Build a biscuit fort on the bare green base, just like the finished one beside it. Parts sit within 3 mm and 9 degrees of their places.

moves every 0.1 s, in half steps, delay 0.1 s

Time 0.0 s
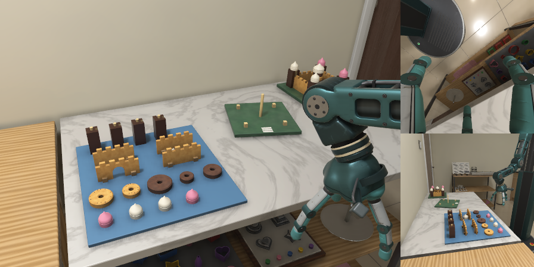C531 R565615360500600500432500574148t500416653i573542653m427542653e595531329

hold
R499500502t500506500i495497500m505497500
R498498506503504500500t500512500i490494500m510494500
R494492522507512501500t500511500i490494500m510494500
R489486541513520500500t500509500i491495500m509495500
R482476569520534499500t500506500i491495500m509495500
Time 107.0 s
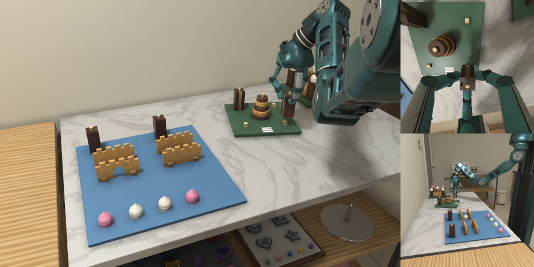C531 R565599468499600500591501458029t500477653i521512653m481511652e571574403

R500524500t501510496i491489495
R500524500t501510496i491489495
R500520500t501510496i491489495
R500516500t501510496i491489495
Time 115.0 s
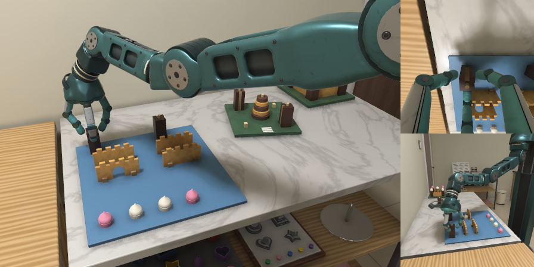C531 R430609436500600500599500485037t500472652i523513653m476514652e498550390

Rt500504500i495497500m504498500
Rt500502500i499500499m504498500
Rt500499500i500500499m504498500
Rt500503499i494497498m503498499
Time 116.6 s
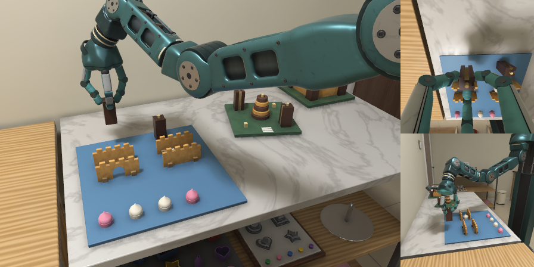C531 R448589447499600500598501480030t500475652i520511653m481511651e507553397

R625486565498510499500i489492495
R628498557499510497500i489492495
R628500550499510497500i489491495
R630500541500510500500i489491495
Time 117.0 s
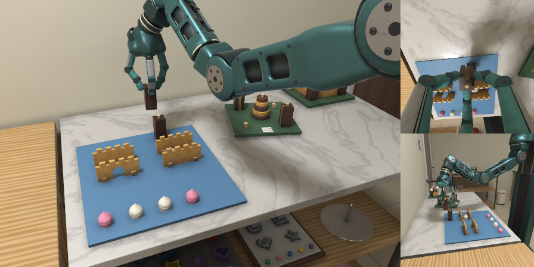C531 R474587459500600500596500473030t500475652i520511653m481511651e521559404

R630500537500510500500i489491495
R630500529500510500500i490491495
R631500522498510499500i490491495
R629502514499510497500i490491495
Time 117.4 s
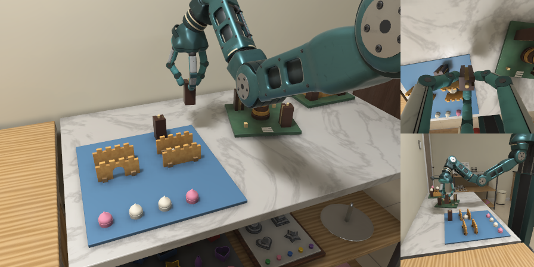C531 R501587466499600500594501466030t500475652i520511653m481511651e536565407

R627506510499510497500i490491494
R620520503498508499500i490491494
R610534499500508500500i490490495
R589548494500508500500i490490495m507495497
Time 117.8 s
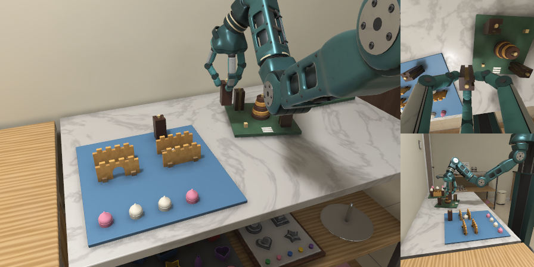C531 R525591467499600500592501460030t500475652i520511652m481511651e549571406

R565550494i490490495m506495497
R538538495t500507498i493492496m503498499
R518520498499502497500i493492496m502498499
R506508499i493492496m503498499
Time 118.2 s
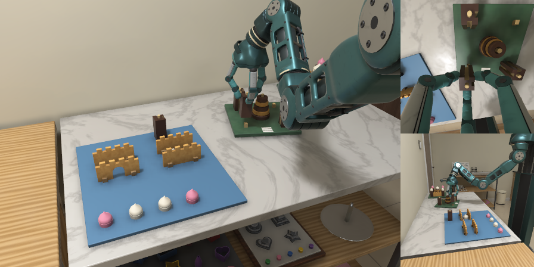C531 R535599466499600500591501458030t500475652i520511653m481511652e555575402

Ri493492496
Ri493492496
Ri493492496
Ri493492496
Ri493492496
Ri493492496m503497499
Ri493492496m503497499
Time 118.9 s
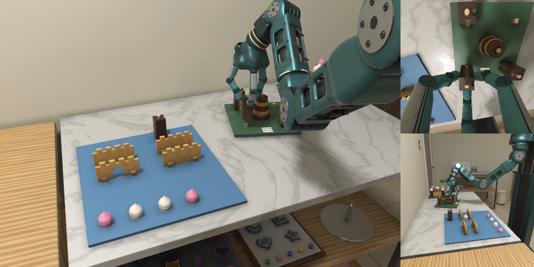C531 R535599466500600500590500457030t500475652i520512653m480511652e555576402

Rt500508497i493492496
R500506500502500501500i493492496m503497498
R501512498504500501500i493491496m503497498
R501520498i492491496m504497498
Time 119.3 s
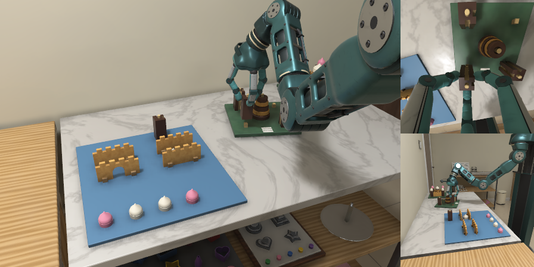C531 R535600466500600501590500457030t500475652i520512653m481511652e555577401

R501524498i492491496m503497499
R500522500i492491496m503497499
R500518500i492491496m503497499
R500516500i492491496m503497498
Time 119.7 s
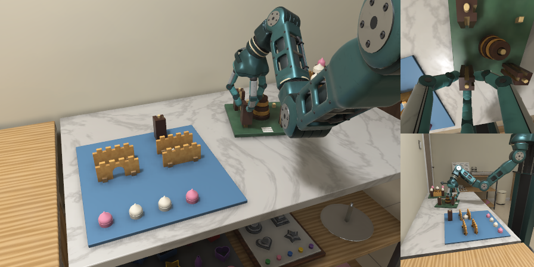C531 R535605466500600502590501457030t500475652i520512653m480511652e555579399

R498516499t500509497i492491496m504497498
R498512499i492491495m504497498
R500508500i492490495m504497498
Ri492490495m504497498
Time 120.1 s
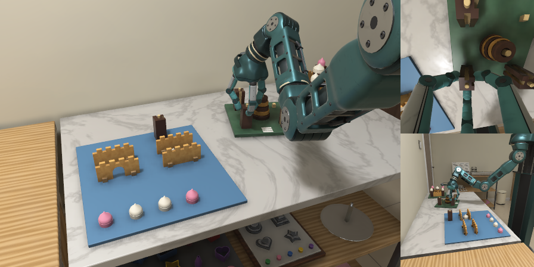C531 R535607466500600502591501457030t500475652i520511652m481511652e555580398

Ri492491496m503497499
R500500500i492491496m503497499
Ri492491496m503497499
Rt500506498i494493497m503497499
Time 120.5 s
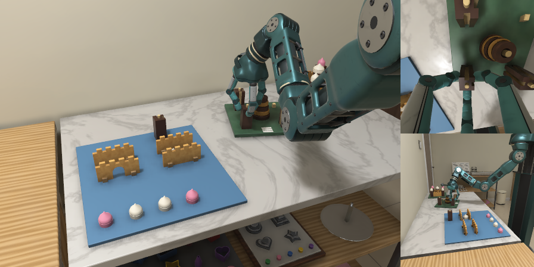C531 R535608466500600502590501457030t500475652i520512653m480511652e555580398

Rt500502499i498498499m501499499
Rt500499500i501500500m499500500
Rt500499500i501501500m499501500
Rt500498500i501501500m498501500
Rt500498500i502501500m497502500
Rt500495500i505503500m495503500
Rt500496500
Rt500498500
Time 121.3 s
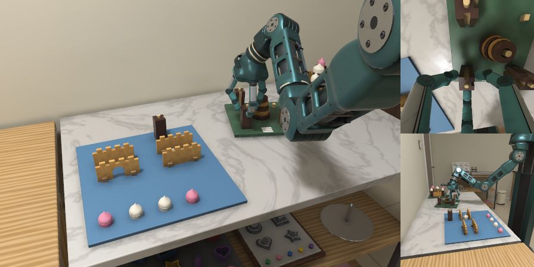C531 R535608466500600502590501457041t500470653i524514653m476514652e555580398

Rm498501501
Rt500501500
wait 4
R500494500
R500486500
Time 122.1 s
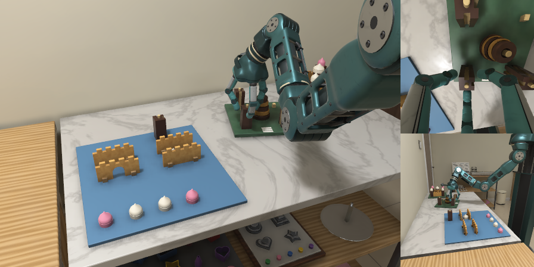C531 R535608466500600502590501457045t500469653i527515653m473515653e555580398

R500470500
R498458499500498500500
R493458500500496500500
R484468499500494500500
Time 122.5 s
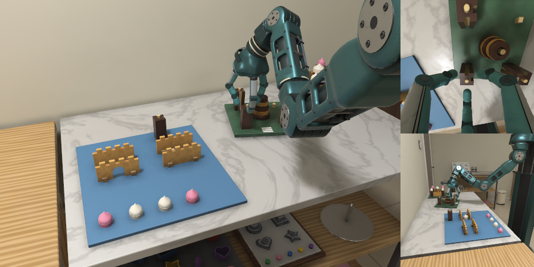C531 R535601465500600502591501458045t500469653i527515653m473515653e555577401

R461482500500486500500
R440494500500478500500
R413500496500468500500
R395500493500462500500
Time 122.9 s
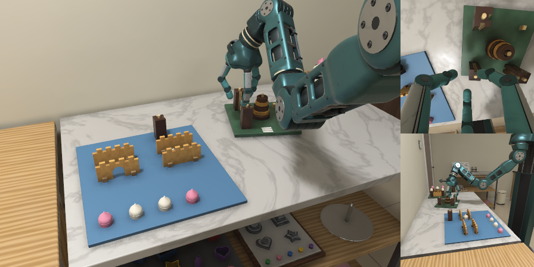C531 R528598465500600502594501466045t500469653i527515653m473515653e551575403

R381500486498456499500
R377498481498454499500
R376498472499454502500
R377500466499456502500
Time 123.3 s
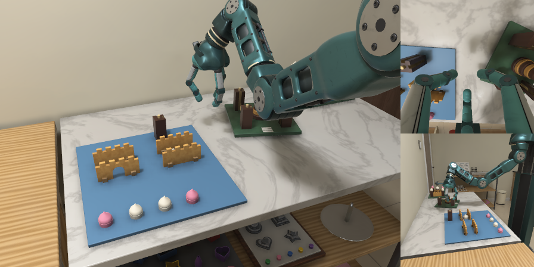C531 R502598462500600501600500499045t500469653i527515653m473515653e536568405

R382500462499458502500
R394498463500460500500
R418498468500468500500
R441500473500476500500
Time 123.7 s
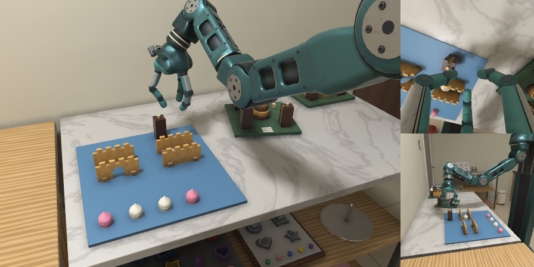C531 R479598455500600500596500529045t500469653i527515653m473515653e524561404

R465504483499488502500
R483506493501494503500
R496506499
hold
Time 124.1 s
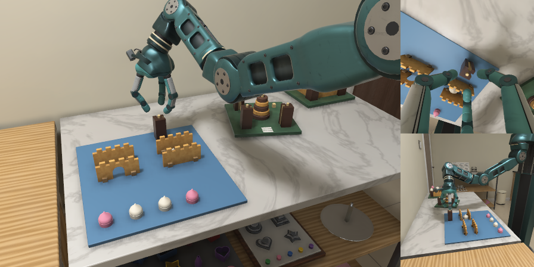C531 R472598452500600500593500536045t500469653i527515653m473515653e521559404

hold
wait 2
R503504499499500497500
R503510499
R503520499
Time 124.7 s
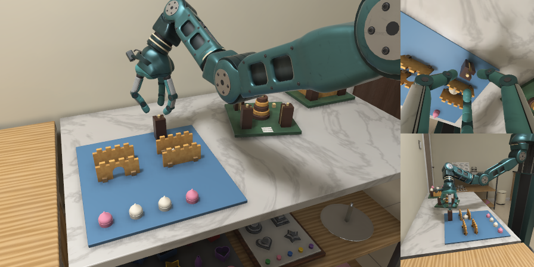C531 R473599452500600500593500537045t500469653i527515653m473515653e521560403

R501528498
R500530500
R500528500
R500526500
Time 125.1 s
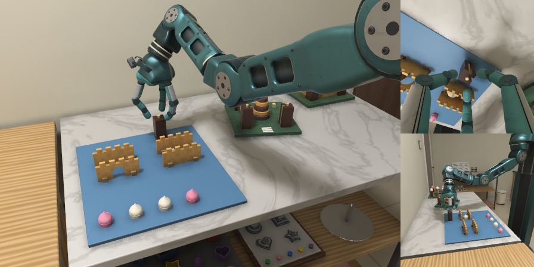C531 R473605452501600500593499537045t500469653i527515653m473515653e521561403

R500520500
R500514500
R500508500
R500504500
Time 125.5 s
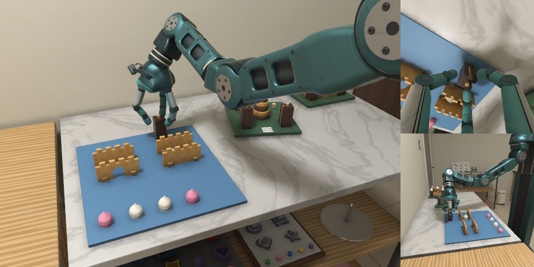C531 R473609452501600500593499537045t500469653i527515653m473515653e522562402

hold
hold
Rt500505500i495497500m505497500
hold
Rt500505500i495497500m505497500
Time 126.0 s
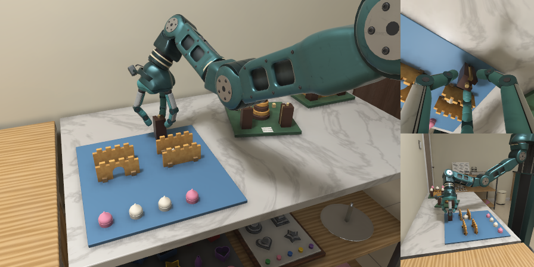C531 R473609452501600500593499537037t500473653i524514653m477514653e522562402

Rt500505500i495497500m506497500
Rt500505500i499499500m501499500
Rt500505500m501499499
Rt500502499i495497498m506497498
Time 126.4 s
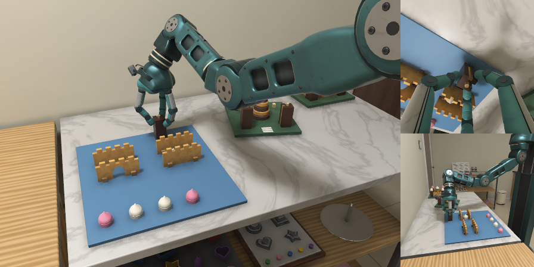C531 R473609452501600500593499537032t500478653i523513654m478513654e522562402

Rt500504498i490494496m511494496
Rt500507497i485492494m514492494
Rt500508497m514492494
R500496500t500507497i486492494
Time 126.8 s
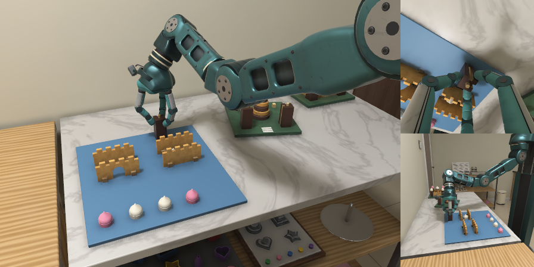C531 R473609452501600500593499537029t500479652i521512653m480512653e522562402

R500490500i487493494m514493494
R500478500500496500500i487493494m513493494
R500466500500490500500m513493494
R500466500500480500500m513493494
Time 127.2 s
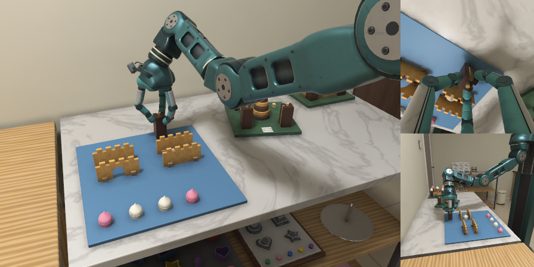C531 R473605452500600500592499540029t500480652i521512653m480512653e521561403

R500478500500468500500
R500490500500452500500
R500496500498438499500i486493494m514494494
R502498497500430500500i486494494m514494494
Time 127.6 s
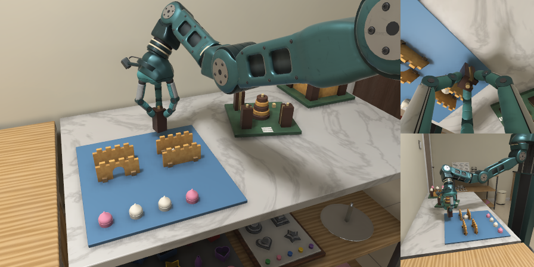C531 R473602452501600500575499566029t500480652i521512653m480512653e519551407

R503498492503426502500i486494494m514494494
R497500498511428505500i486494494m514494494
R481498514523432509500i486494494m514494494
R472498527531434512500i486494494m514494494
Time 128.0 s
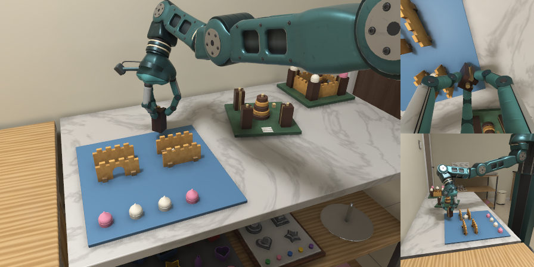C531 R472602452496600508534494594029t500480652i521512653m480512653e515541409

R471500531535430509500i486494494m514494494
R476500532537424503500i486494494m514495494
R481500528537416499500i486494494m514495494
R487498523535410492500i486494494m514495494
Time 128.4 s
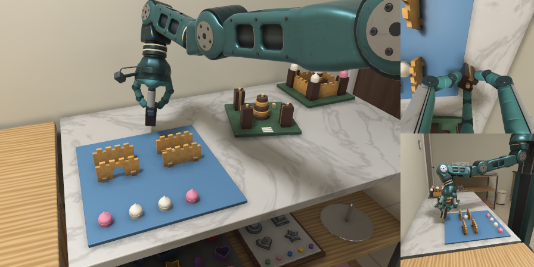C531 R466602459482595526483471594029t500480652i521512653m480512653e511539407

R493500514529404483500i486494494m514495494
R501500506522402476500i486494494m514495494
R508498496515402471500i485495494m514495494
R516500487506406467500i485495494m514495494
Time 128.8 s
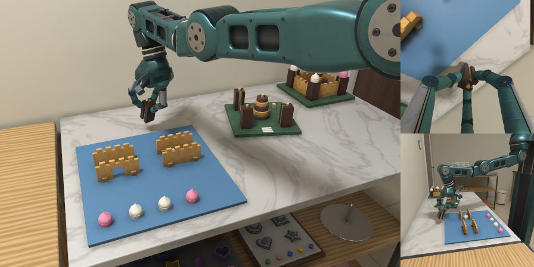C531 R466602461477593527425465556029t500480652i521512653m480512653e507539404

R519498479498412464500i485495494m515495494
R522498472491418464500i485495494m515495494
R524500465485426465500t500505498i485495494m515495494
R520500468482432470500i485495494m515495494
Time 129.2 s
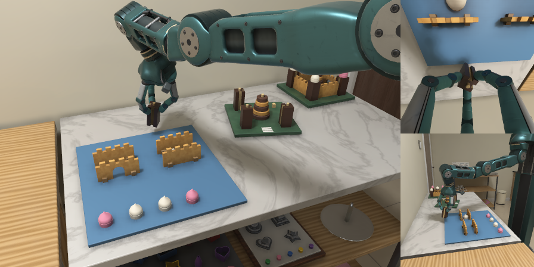C531 R471602455489599511401488504029t500480652i521512653m480512653e504540401

R513498475483434476500i485495494m515496494
R506500485487432484500i485495494m515496494
R499502494494426491500i485495494m515496494
R497502501499426497500i485495494m515496494
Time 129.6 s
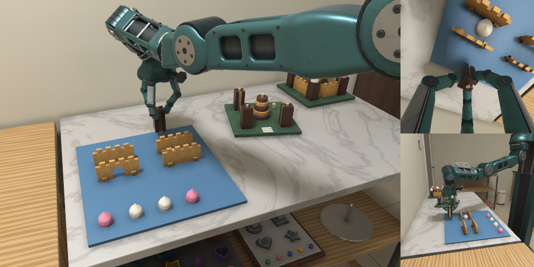C531 R472602452499600499410499457029t500479652i521512653m480512653e503546397

R499506502500434500500i485495494m515496494
R500516500500448500500i485495494m515496494
R501530498500460500500i485495494m515496494
R501532498500474500500i485495494m515496494
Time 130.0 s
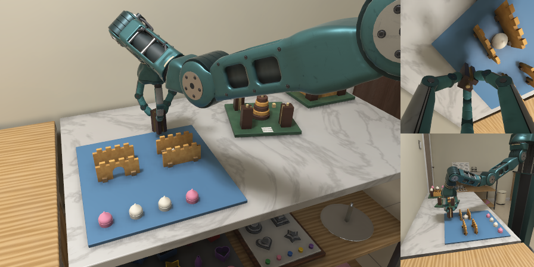C531 R472604452500600499431499428029t500479652i521512653m480512653e505556394

R500526500502486501500i485495494m515496494
R500514500i485495494m515496494
Ri485495494m515496494
Ri485495494m515496494
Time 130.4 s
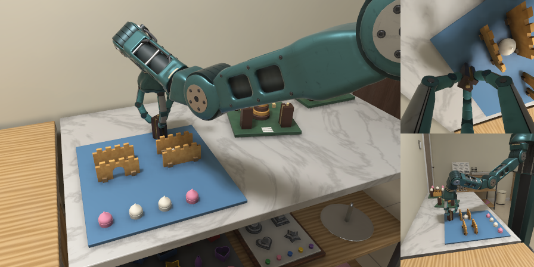C531 R472609452499600500438499422029t500479652i521512653m480512653e507562391

Ri485495494m515496494
Ri485495494m515496494
Rt500502499i492498497m508498497
Rt500500501i499500500m501500500
Rt500499500i501500500m499500500
Rt500499500i501501500m499501500
Rt500498499i502501499m498501499
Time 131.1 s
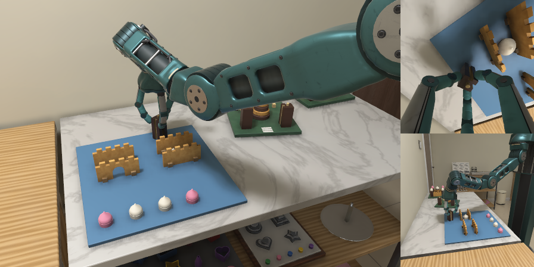C531 R472609452499600500438499422032t500478653i523513654m478513653e507562391

Rt500497500
Rt500493500i505503499m495503499
Rt500493500i504502500
Rt500495500i502501500m497502500
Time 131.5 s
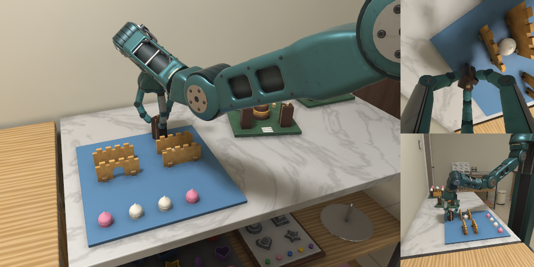C531 R472609452499600500438499422040t500473652i526515652m475514652e507562391

hold
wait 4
R500496500
R500492500
R499478502
